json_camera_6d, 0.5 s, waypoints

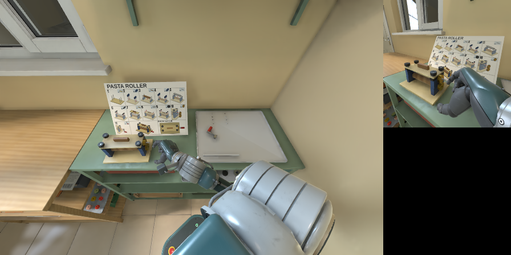R -163 117 578, -68 38 62, -22 -92 32, 36, tips 15 12 124, 15 82 125, 6 44 74, -10 40 65, -22 39 59. Base. Head -39 50. Camera 619, 0 -64 -77
{"arm": {"position": [-0.163, 0.117, 0.578], "rotation": [-0.695, -0.084, -0.714, -0.219, -0.922, 0.321], "gripper": 0.036, "thumb": [0.015, 0.012, 0.124], "index": [0.015, 0.082, 0.125], "middle": [0.006, 0.044, 0.074], "ring": [-0.010, 0.040, 0.065], "little": [-0.022, 0.039, 0.059]}, "base": [0.000, 0.000, 0.000], "head": [-0.680, 0.874]}

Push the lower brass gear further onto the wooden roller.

{"arm": {"position": [-0.171, 0.131, 0.572], "rotation": [-0.717, 0.442, -0.539, -0.511, -0.859, -0.025], "gripper": 0.037, "thumb": [0.016, 0.012, 0.124], "index": [0.015, 0.081, 0.126], "middle": [0.006, 0.044, 0.074], "ring": [-0.010, 0.040, 0.066], "little": [-0.021, 0.039, 0.059]}, "base": [0.000, 0.000, 0.000], "head": [-0.679, 0.874]}
